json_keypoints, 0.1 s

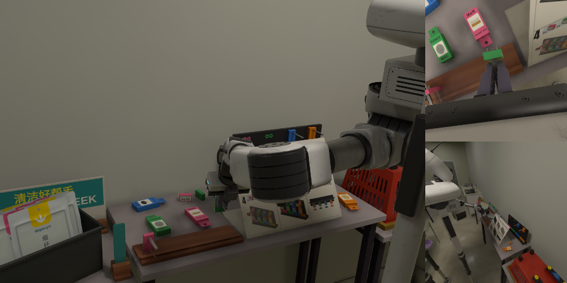R 634 104 121, 43 -23 -87, -48 -87 0, 7. Base. Camera -145 892 702, 68 -65 -34, -68 -73 4
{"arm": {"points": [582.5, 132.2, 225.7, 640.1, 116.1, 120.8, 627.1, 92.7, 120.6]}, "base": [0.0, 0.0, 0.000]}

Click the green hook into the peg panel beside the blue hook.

{"arm": {"points": [589.5, 109.9, 291.3, 646.2, 91.5, 186.7, 637.0, 73.7, 186.7]}, "base": [0.1, 0.0, 0.000]}
